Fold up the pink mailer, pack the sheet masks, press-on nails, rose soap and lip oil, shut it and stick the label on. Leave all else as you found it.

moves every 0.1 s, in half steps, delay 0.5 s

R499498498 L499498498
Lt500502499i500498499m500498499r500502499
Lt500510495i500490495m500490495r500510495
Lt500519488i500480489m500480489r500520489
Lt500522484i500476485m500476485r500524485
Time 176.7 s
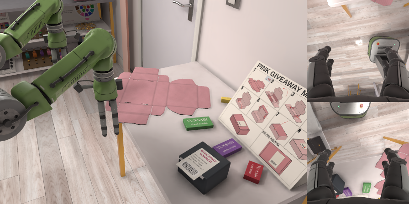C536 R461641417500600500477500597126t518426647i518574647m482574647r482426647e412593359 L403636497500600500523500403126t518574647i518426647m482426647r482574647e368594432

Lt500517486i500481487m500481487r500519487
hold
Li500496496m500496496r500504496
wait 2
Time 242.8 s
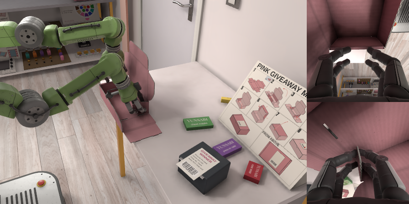C536 R485672469539591514497486599000t518494643i518506645m482507646r482495645e401631415 L453657512491598519408499461042t518531647i518473646m482470647r482530647e383597489

L519502470489572505500
L519502470489574505500
L521502469489574505500
L519506470489574505500
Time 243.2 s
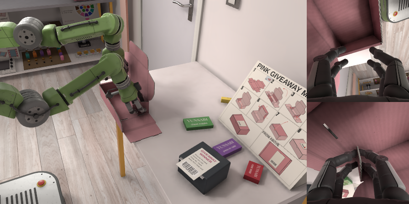C536 R485672469539591514497486599000t518494643i518506645m482507646r482495645e401631415 L456653507497598517400497499055t519535647i518464647m482466646r482534647e382598488

Re496504498 L517514471489570505500e518512499
L514534477490554503500
L511556487494536501500
L506570494496518500500
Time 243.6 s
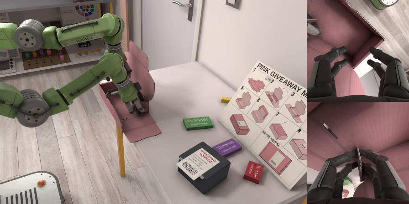C536 R485672469539591514497486599000t518494643i518506645m482507646r482495645e401631415 L460654500501600510415496552053t519535647i518465647m482466646r482534646e383600487

L502572499
L501558502
R497524499 L500542500
R499514498500500500500 L500534500
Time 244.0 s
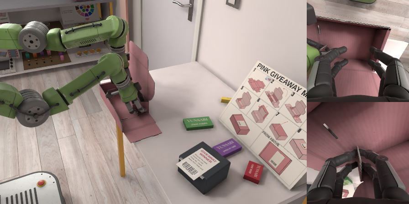C536 R485672469539591514498486599000t518494643i518506645m482507646r482495645e401631415 L463657494500600502450499587053t519535647i518466647m482466646r482534646e387602487

R499502498t501515493i500474485m500471483r500526484 L501528502
R499500498t500505498i500490496m500489496r500510496 L498528501
Rt500500499i500500499m500500499r500499500 Lt499499500
R500500500501500497500t500499500i500501500m500501500 L496528500m500499501
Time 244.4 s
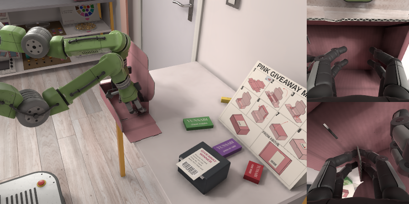C536 R485672469539591514498486599000t518494643i518506645m482507646r482495645e401631415 L464671493500600500457500590053t519535647i518466647m482466646r482534646e388607487

Rt500499499i500501499m500501499r500499499 Lr500500501
R501502502500500500500t500498499i500501499m500501499r500498499 Lt499499500
R501502502t500493500i500507500m500506499r500492500 Lm500498501
Rt500489502i500509501m500510499r500490501 Lt499498500
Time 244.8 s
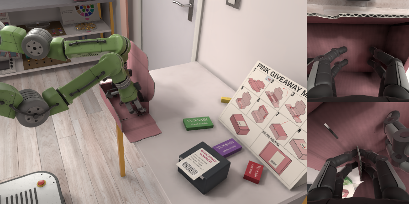C536 R485672469539591514497486599000t518493644i518506645m482508647r482494646e401631415 L465674493500600500457500590052t519535647i518466646m482467646r482534646e388608487

Rt501487503m500508500r500491501
Rt501488504i500507502r500495501 Li500498502r500500502
R499502503499496503500t501485503i500511501m500505500r500494500 L496528500m500497502
R489494509494478513500t501478503i500518501m500511501r500490501
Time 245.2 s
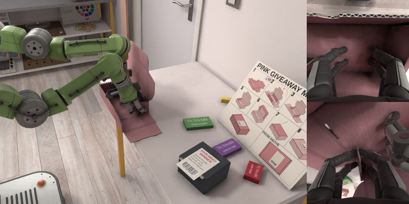C536 R485672469540591514497486599002t518490643i518508645m482510647r482492645e401631414 L465674493501600500457500590052t519535646i518467646m482467646r482534646e388608487

R481488514488456523500t500472501i500525500m500518500r500486500 Lm500497501
R478484513488444523500i500526499m500512500
R479486508487442517500t500500499i500523499m500505500 Lm500497500
R484490496489440509500t500510500r500497500 L495530499502500503500m500497500r500502502
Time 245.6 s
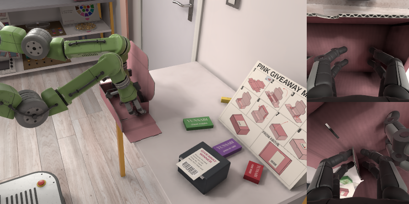C536 R485672469540591514497486599017t518482644i518514646m482518646r482482646e401631414 L464674493501600500457501590052t518534646i518466646m482467646r482534646e388608487

R478500487491436505500t500512500 Lt500500501m500497500
R470506481492432502500i500509499 Lt500501501
R470506485493430500500i500510500 Li500499501r500502501
R487498489491434496500i500496501m500503500r500501500 Lm500499499r500502501
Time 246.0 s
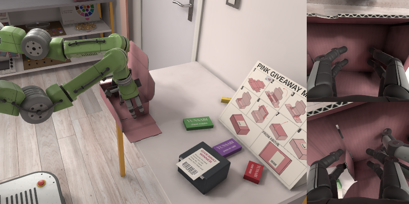C536 R481669470524596518471489595063t519454646i518533646m482533647r482469647e406627416 L465674493502600499457502590051t518533646i518466647m482467647r482533646e387608487

R491502494491436496500t500501500i500490501r500502500
R493504500492434495500i500489500m500505500 Lt501501500
R497502507494436494500i500493500m500504500r500503499 Li500497501m500501500
R502502511496438493500m500501500
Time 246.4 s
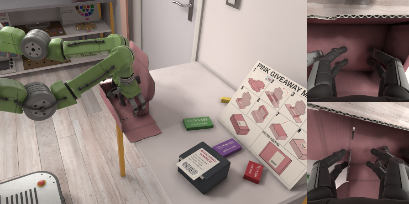C536 R477668467510598519433492574061t519465646i518542646m482530647r482465647e408625415 L465674493502600500458501591051t518533647i518466647m482465647r482533647e387609487

R506502513495438491500
R510504517493438488500r500502500 Lm500502500
R517504520493442485500
R513504513497464490500
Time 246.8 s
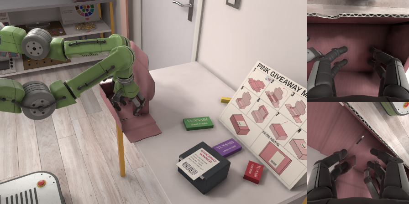C536 R474668466505598518406498533054t519467646i518536646m482532646r482465647e408623415 L465674493501600500458500591051t518534647i518467646m482465646r482534647e388608487

R505500501499486498500r500499501 Li500496501
R497488472504486502500 Li500496501
R495474445509478506500r500498500 Li500495502
R498466427506480506500r500498500 Lt500501500m500503500
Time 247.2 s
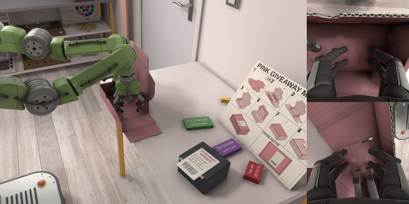C536 R475668468503599515401505487050t519467646i518533646m482534646r482468646e410620417 L465674493501600501457500590051t519534647i518467646m482465646r482534646e388608487

R502464419502490503500
R495468414499496503500
R481472415 Li500494502m500503500
R463484420499500503500 Lm500503500
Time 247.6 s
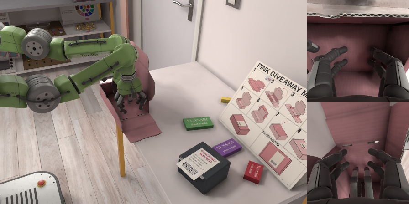C536 R476667467504599515406509467050t519467646i518533646m482534646r482469647e411620417 L465674493501600500457500590051t519534647i518467646m482465646r482534646e388608486

R448494426498500504500 Lm500503501
R438506440495500510500 Lt499500501
R435516458492498514500 Li500493503m500502501
R447532478493498511500
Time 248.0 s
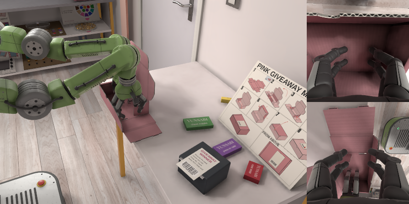C536 R475659450500598519410508458050t519467646i518533646m482533646r482467647e408619408 L465674493501600500457500590051t519534646i518467646m482466646r482535646e388608487

R467546499495500508500
R489550516498500501500 Li500492502
R511544526501502495500 Lr500501501
R531526532505502492500 Lt500500499m500502500
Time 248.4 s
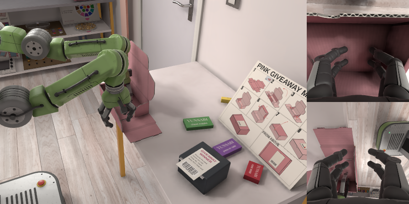C536 R464657434497598518410505457050t519467646i518533646m482533646r482467647e397619401 L465674493501600500457500590051t519534647i518467646m482466647r482535646e388608487

R543510537506502491500
R541500545503502493500 Li500491501m500501499
R530496554
R513496560 L494530501
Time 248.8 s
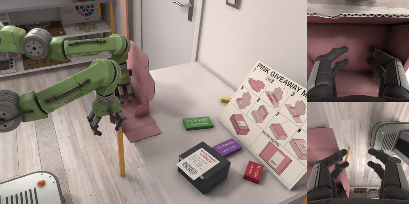C536 R456666433493599515410500456050t519467646i518533646m482533646r482467647e391622399 L465674493501600500457501590051t518534647i518467647m482466647r482534647e388608487

R495500561501500497500 Lr500501501
R478502556498500497500r500498500 Li500491502
R463502546493500497500 Lm500499500
R456502531492500495500
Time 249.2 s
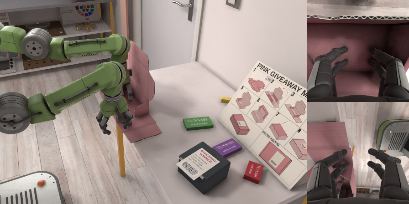C536 R464669440498598518410506458050t519467646i518533646m482533646r482468647e396625402 L465674493501600500457501590051t518534646i518467647m482466647r482534647e388608487

R463500516
R505484497504500502500 Lt500500501r500502502
R547464476509500506500t500497500i500504500m500503500r500497500 Lm500499501
R547452450509504506500t500491500i500509500m500509500r500491500
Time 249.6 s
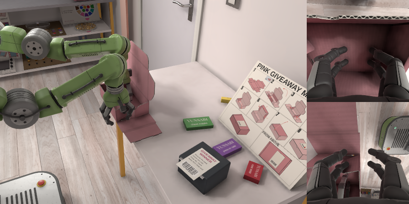C536 R463668453499598517410507458050t519467646i518533646m482533646r482467647e398625406 L465674493501600500457500590052t518534646i518466646m482467646r482534646e388608487

R527452432503510505500t500486500i500514500m500514500r500487500
R520468432496530509500t500483500i500517500m500517500r500484500 Lm500499500
R526488442495548515500t500483500i500518500m500518500r500483500 Lt500501500
R530500449494558518500t500483500i500518500m500518500r500483500 Lr500503501
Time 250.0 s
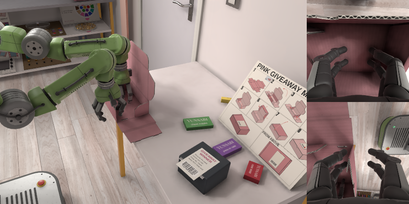C536 R458667456501599515410508458050t519467646i518533646m482533646r482465647e395625407 L465674493501600500457501590052t518534646i518466646m482467646r482533646e388608487

R530504454493560519500t500485501i500518500m500518500r500483500
R529506455493560519500t500483499i500518499m500517499r500483499e529484494
R530504456494558518500t500485496i500517495m500517495r500483495e524476490 Lr500503502e497508499
R530504456494558518500t500487495i500512495m500512495r500487495 Lt501501501i500491503m500498501r500504502
